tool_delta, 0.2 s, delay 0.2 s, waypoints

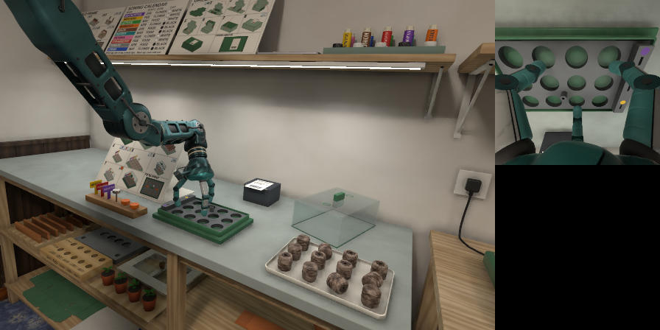R -140 360 876, 0 100 1, -48 -1 88, 109, tips 0 -63 152, 54 31 152, -54 31 152. Base. Camera 421, 2 24 97, 100 -7 0

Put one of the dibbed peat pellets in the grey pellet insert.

R499503487500500501479t500513500i490494500m510494500 B501500500
